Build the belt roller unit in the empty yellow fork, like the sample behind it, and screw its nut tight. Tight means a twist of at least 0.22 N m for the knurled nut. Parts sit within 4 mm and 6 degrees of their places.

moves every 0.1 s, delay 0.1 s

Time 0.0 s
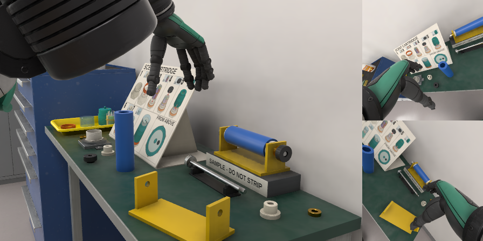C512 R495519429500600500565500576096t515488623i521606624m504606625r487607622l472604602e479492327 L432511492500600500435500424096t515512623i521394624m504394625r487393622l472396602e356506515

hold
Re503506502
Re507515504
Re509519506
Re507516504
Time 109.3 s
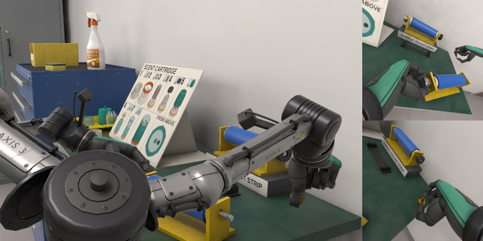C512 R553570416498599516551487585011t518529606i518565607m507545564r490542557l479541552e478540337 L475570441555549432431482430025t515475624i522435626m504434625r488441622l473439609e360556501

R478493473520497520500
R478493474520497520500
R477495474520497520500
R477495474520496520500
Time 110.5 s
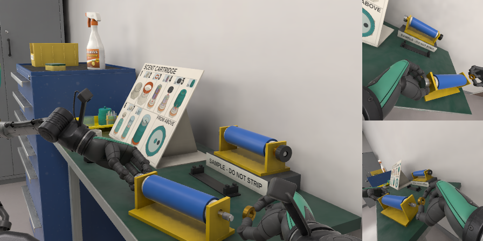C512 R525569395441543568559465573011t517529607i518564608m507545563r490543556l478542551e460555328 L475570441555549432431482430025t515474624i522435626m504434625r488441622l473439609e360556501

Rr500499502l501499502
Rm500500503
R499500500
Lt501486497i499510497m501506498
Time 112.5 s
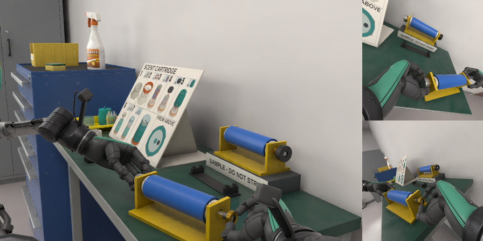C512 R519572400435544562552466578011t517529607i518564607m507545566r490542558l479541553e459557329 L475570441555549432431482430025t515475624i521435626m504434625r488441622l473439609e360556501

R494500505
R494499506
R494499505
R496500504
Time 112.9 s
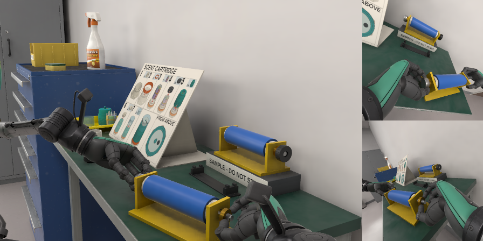C512 R517572402435544562552466578011t517529607i518564607m507545566r490542558l479541553e458558328 L475570441555549432431482430025t515475624i521435626m504435625r488441622l473439609e360556501

R498500502
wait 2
Rr500500501l500500501 Lt501489497i499507498m500504498
Ri500499500r500500501l500500501 Lt500496499i500502499m500501499
Rt500499500i500501500r500500499l500500499 Lt500501500i500499500m500499500r500499500l500499500
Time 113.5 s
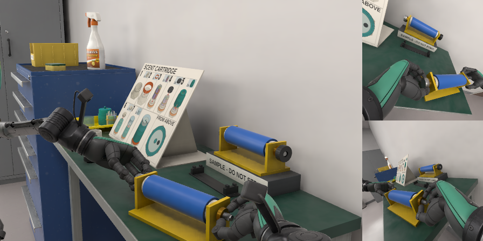C512 R516573403435544562552466578011t517529607i518564607m507545566r490542559l479541553e457558328 L475570441555549432431482430025t515475624i521435626m504435625r488441622l473439609e360556501

Rt500498500r500500499l500500499 Lt500501500i500499500m500499500r500498500l500498500
Rt500497501i500502500 Lt500502500i500498500m500498500r500497500l500497500
Rt500497500i500503500 Lt500502500i500498500m500498500r500497500l500497500
Rt499495500i499506500m500500501r500500501l500500501 Lt501505500i500493500m500494500r500493500l500493500
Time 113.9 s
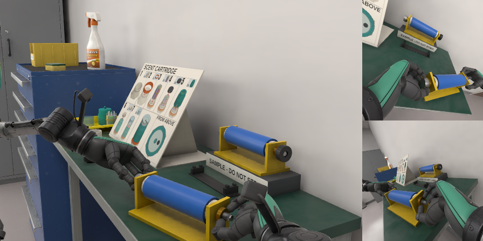C512 R516573403435544562552466578013t517527607i518566608m507545566r490542558l478541553e457558328 L475570441555549432430482430029t515477624i521433626m503433625r488440622l473438609e360556501

Rt499493500i499508500m500499504r500498503l500500503 Lt500507500i500490500m500491500r500488500l500488501
Ri499506500m500499505r500498504 Lt500505500i500492500l500488500
Rt500497500m500500505r500498504l501498505 Lr500490500l500490500
Rm500500504r500499503l501498503 Lm501499500r500494500
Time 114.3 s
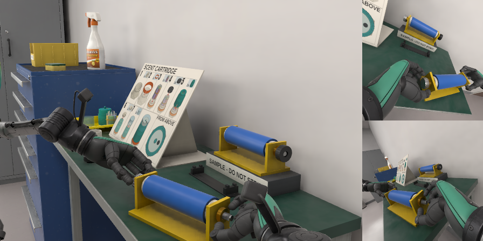C512 R516573403435544562552466578024t516520607i517573608m507544569r490541561l478541555e457558328 L475570441555549432430482430044t515483624i521424626m503424625r488429622l473426610e360556501

Rl501499503
Rm499500502r500500502
hold
Rl500500501
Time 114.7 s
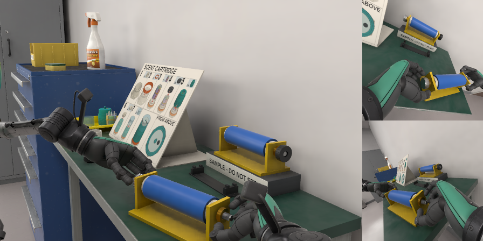C512 R516573403435544562552466578025t517519607i516574608m507544573r490540564l479539559e457558328 L475570441555549432431482430046t515484624i521423626m504423625r488423622l473421609e360556501

Rr500501501
R501499499
R504499496 L499500501
R507500493 L497499503
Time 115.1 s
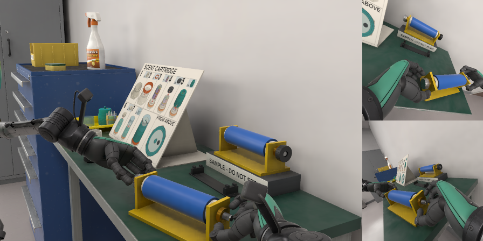C512 R516572403435544562552466578025t517519607i516574608m506544574r491540566l479539560e457558328 L475570441555549432431482430046t515484624i521423626m504423625r488423622l473421609e360556501

R511500488 L494498506
R514499485 L491496508
R514496486498500498500 L488492511
R512492490495499496500 L486485514501500500500
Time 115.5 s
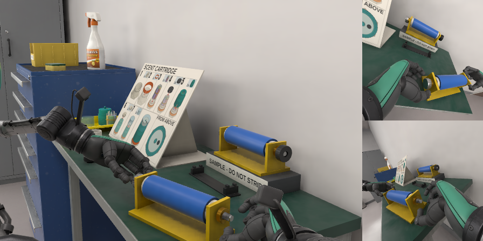C512 R520572399435544562552466578025t517519607i516574608m506544574r491540566l479539560e460556329 L473569443555549432431482430046t515484624i521423626m504423625r488423622l473421609e358555502

R505485499491498492500 L486477519502500501500
R498478507487497489500 L487470523504500502500e491474519
R488472517483496486500 L488466528507501504500e493467522
R482468525481496484500 L488463533509501506500e493463522
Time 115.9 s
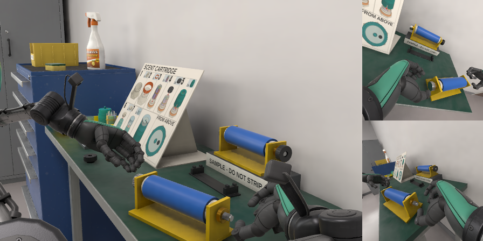C512 R523568397439557555547471583025t517519607i516574608m506544574r491540566l479539560e463551327 L468561450555552434431483430046t515484624i521423626m504423625r488423622l473421609e353549508

R477468531481495482500 L488463538511501507500e493462520
R474469535482493482500 L488463541512502508500
R471473539483491482500e520461496 L489463542513502508500
R470475542484489483500 L489464541513502508500
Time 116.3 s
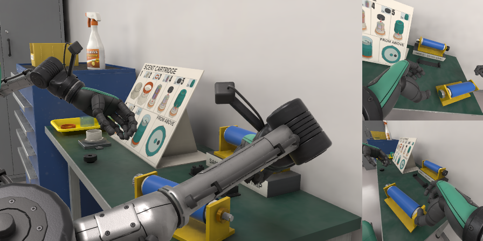C512 R515556408452582532535484592025t516519607i516574608m506544574r491540566l479539560e466540321 L462547465548566442431487428046t515483624i521423626m504423625r488423622l473421609e350534516

R470480539487489485500e524464510 L489468538512502508500
R473484536490490487500e521488521 L490472534510502507500
R473488537492490488500e520509532 L492472532510501507500
R470489542493488488500 L491469536511501508500
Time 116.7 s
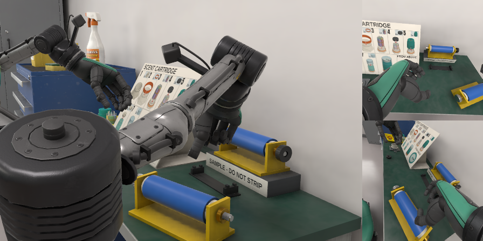C512 R504549421467594510520496598025t517519607i516574608m506544574r491540566l479539560e476527325 L458536480540578452431491428046t515483624i521423626m504423625r488423622l473421609e347522519

R465492546493486488500 L489466540512502508500
R463494548495484488500 L489464542513502508500
R462496548496484489500 L488466541513502509500
R463498548496484490500 L489466540513502509500
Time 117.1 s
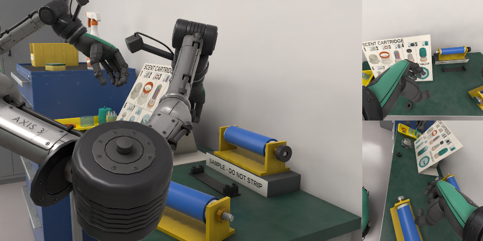C512 R492546437483598495503505600025t517519607i516574608m506544574r491540566l479539560e484534345 L454524495530588464430495429046t515483624i521423626m504423625r488423622l473421609e347513521

R463499548496484491500 L489467539512502509500
R463500547496484492500 L490470536511502508500
R463500547495484492500 L492476529509502506500
R463500547495484492500 L494483520506501504500
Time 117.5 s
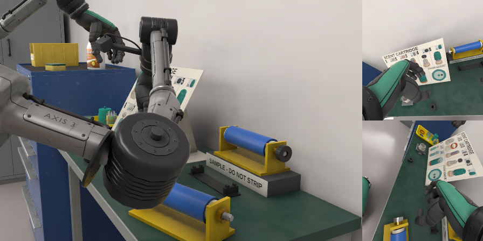C512 R476545459500599486478514597025t517519607i516574608m506544574r491540566l479539560e487536370 L449510514516597481428499431046t515483624i521423626m504423625r488423622l473421609e349505520

R463502547496484492500 L496490512504500503500
R464505545499485493500 L498495506
R464509544502485493500
R465512543504486494500
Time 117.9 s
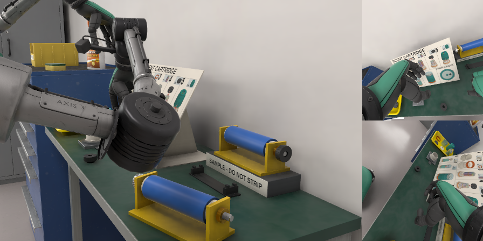C512 R462546478515597482460523589025t516519607i516574608m506544574r491540566l479539560e482533394 L447505520512598487427499432046t515483624i521423626m504423625r488423622l473421609e351502520

R465516543507486495500
R467520541510487495500
R468525538513488494500
R470529536517489493500
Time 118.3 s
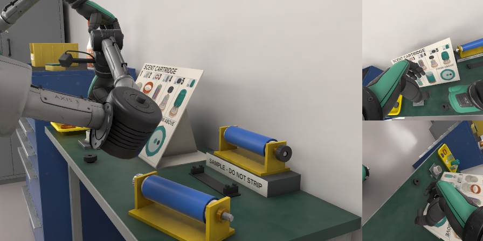C512 R448552496526596493445521581025t516519607i516574608m506544574r491540566l479539560e474533408 L447505520512598487427500431046t515483624i521423626m504423625r488423622l473421609e351502520

R472532532520491493500e490520499
R476532527521492494500
R481528521519494495500
R487520514514495497500
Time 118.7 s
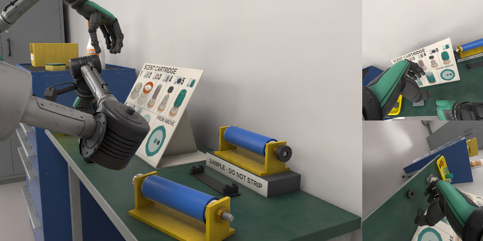C512 R437564510535592519436508576025t516519607i516574608m506544574r491540566l479539560e469539410 L447505520512598487427500431046t515483624i521423626m504423625r488423622l473421609e351502520

R492512508509497498500
R497506504
hold
hold
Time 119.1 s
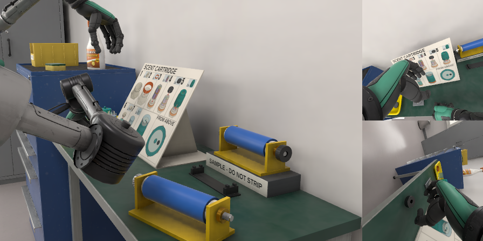C512 R433570515537587533432501573025t516519607i516574608m506544574r491540566l479539560e467544408 L447505520512598487427500431046t515483624i521423626m504423625r488423622l473421609e351502520

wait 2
Ri500501501
Rt501497506i500506508m500500508
Rt502488514i501517516m499509530
Rt501477516i505525515m499537547
